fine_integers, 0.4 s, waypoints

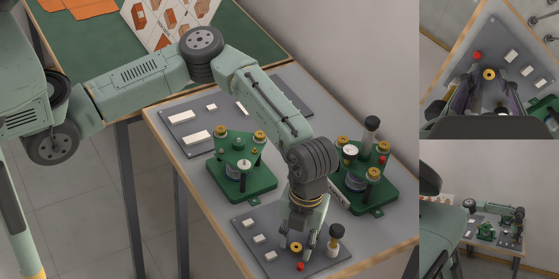R 585 -400 24, 0 0 -100, -59 81 0, 37. Base. Camera 64 -927 1005, 37 62 -69, 86 -50 1
58483,-39952,2364,-9738,29849,-4,3699,0,0,0

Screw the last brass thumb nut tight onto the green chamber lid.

58487,-39931,2343,-9722,29854,-13,1897,4,-1,0
